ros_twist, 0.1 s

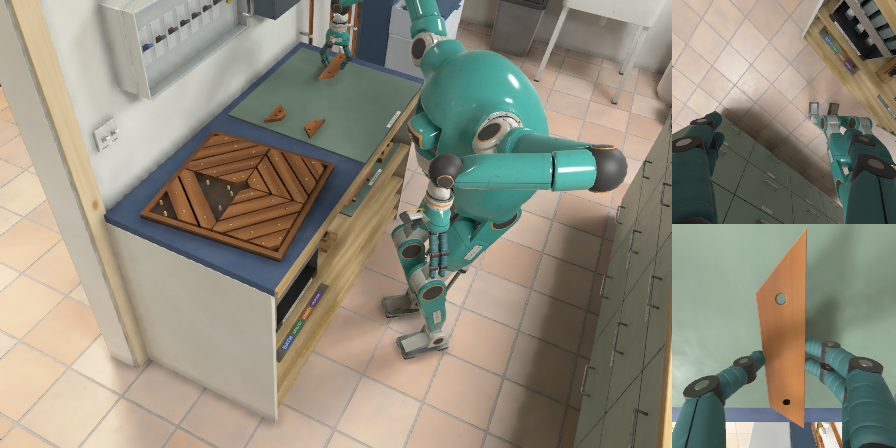R 229 -662 70, 2 -2 -100, 81 -58 2, 38, tips 0 -28 145, 12 28 146, -12 28 146. L 301 415 225, 0 -1 -100, 0 -100 1, 126, tips 0 75 145, 12 -74 147, -12 -74 147. Base. Camera 789 1215 1209, -22 -66 -71, -97 25 6

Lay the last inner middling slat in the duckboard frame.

right_twist: {linear: {x: 0.251, y: 0.059, z: 0.011}, angular: {x: -0.03, y: -0.03, z: 0.57}}
right_gripper: {position: 0.024}
right_thumb: {thumb_x: 0.000, thumb_y: 0.000, thumb_z: 0.000}
right_index: {index_x: 0.000, index_y: 0.000, index_z: 0.000}
right_middle: {middle_x: 0.000, middle_y: 0.000, middle_z: 0.000}
left_twist: {linear: {x: 0.000, y: 0.000, z: 0.000}, angular: {x: 0.00, y: 0.00, z: 0.00}}
left_gripper: {position: 0.126}
left_thumb: {thumb_x: 0.000, thumb_y: 0.000, thumb_z: 0.000}
left_index: {index_x: 0.000, index_y: 0.000, index_z: 0.000}
left_middle: {middle_x: 0.000, middle_y: 0.000, middle_z: 0.000}
cmd_vel: {linear: {x: 0.000, y: 0.000}, angular: {z: 0.00}}
